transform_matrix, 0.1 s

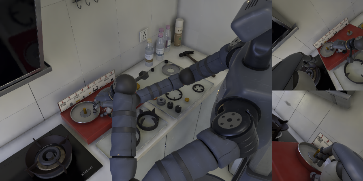R 692 -21 82, 50 16 -85, 84 15 52, 21, tips 16 29 124, 24 66 125, 6 65 125, -10 41 65, -21 40 59. L 493 150 365, 0 0 -100, -91 41 0, 96, tips 15 12 123, 21 -106 124, 4 -106 125, -13 -107 122, -28 -104 102. Base. Camera 158 682 1026, 30 -68 -67, -93 -38 -3
right matrix: -0.208 0.842 0.497 0.692 0.976 0.145 0.163 -0.021 0.065 0.519 -0.852 0.082; gripper: 0.021; thumb: 0.016 0.029 0.124; index: 0.024 0.066 0.125; middle: 0.006 0.065 0.125; ring: -0.010 0.041 0.065; little: -0.021 0.040 0.059
left matrix: -0.407 -0.913 0.005 0.493 -0.913 0.407 -0.001 0.150 -0.001 -0.005 -1.000 0.365; gripper: 0.096; thumb: 0.015 0.012 0.123; index: 0.021 -0.106 0.124; middle: 0.004 -0.106 0.125; ring: -0.013 -0.107 0.122; little: -0.028 -0.104 0.102
base: 0.000 0.000 0.000

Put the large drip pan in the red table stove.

right matrix: -0.207 0.845 0.493 0.691 0.976 0.147 0.159 -0.023 0.062 0.514 -0.856 0.084; gripper: 0.035; thumb: 0.014 0.015 0.126; middle: 0.006 0.066 0.125; ring: -0.010 0.040 0.065; little: -0.021 0.039 0.060
left matrix: -0.407 -0.913 0.004 0.494 -0.913 0.407 -0.001 0.150 -0.001 -0.004 -1.000 0.365
base: 0.000 0.000 0.001
